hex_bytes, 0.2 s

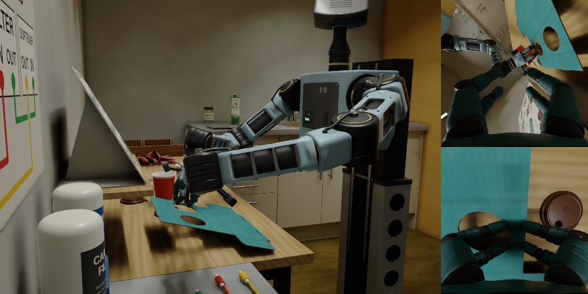R -123 360 1136, -26 96 -8, -29 0 96, 21, tips 19 -18 109, 19 19 108, -19 19 109, -19 -19 109. L -40 200 878, -4 24 97, -69 70 -20, 40, tips 19 28 131, 19 -28 131, -19 -28 131, -19 28 131. Base. Camera 415, 0 15 99, 100 -1 0

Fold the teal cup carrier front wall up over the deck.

7EC80667880A9B9807F25800800800800800800800800800800800800800800800800800800A48800800800800800800800800800800800800800800800
